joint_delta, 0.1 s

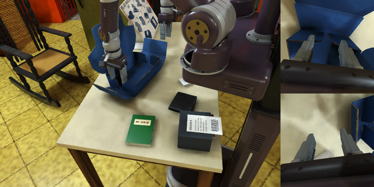R joints 21 57 -7 114 27 25 -45, 412 -280 112, -3 22 -97, 3 97 22, 58. L joints -9 45 23 93 1 18 -84, 452 128 87, 2 0 -100, 100 -3 2, 58. Torso joints 775. Base. Camera -72 679 634, 45 -60 -66, -85 -52 -11

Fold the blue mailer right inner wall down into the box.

R480522529497625453394500 L500517502490499497501501 B500500500
